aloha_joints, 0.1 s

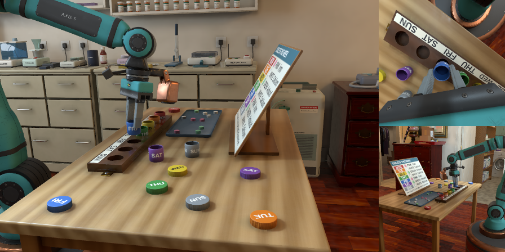R joints 8 -17 129 -6 76 -36, 422 -73 839, -15 -8 -99, -50 86 0, 37. Camera 488 -1068 1091, 9 96 -26, 99 -10 -3
[0.140, -0.294, 2.247, -0.103, 1.325, -0.634, 0.34]

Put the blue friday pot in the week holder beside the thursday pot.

[0.145, -0.293, 2.262, -0.108, 1.308, -0.637, 0.00]
